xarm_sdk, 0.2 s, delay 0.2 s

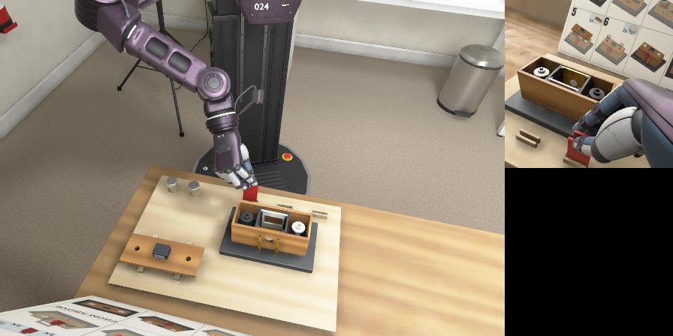R 557 -154 86, 19 45 -87, 92 -40 0, 0, tips 12 32 105, 20 44 106, 5 44 105, -8 34 52, -18 33 47. Camera 1034 -285 649, -66 18 -73, 23 97 4
arm.set_servo_cartesian([556.6, -154.4, 85.6, -179.9, -29.2, 66.5])
arm.set_gripper_position(0)
arm.move_thumb(12.5, 31.5, 104.5)
arm.move_index(20.3, 43.5, 106.0)
arm.move_middle(5.1, 44.4, 104.6)
arm.move_ring(-8.1, 33.5, 52.0)
arm.move_little(-17.9, 33.1, 46.7)

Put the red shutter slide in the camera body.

arm.set_servo_cartesian([589.7, -153.2, 148.1, -179.0, -27.2, 66.0])
arm.move_thumb(13.4, 37.7, 102.5)
arm.move_index(19.2, 40.6, 104.7)
arm.move_middle(5.0, 42.9, 103.8)
arm.move_ring(-8.1, 34.5, 51.0)
arm.move_little(-17.9, 34.1, 45.7)
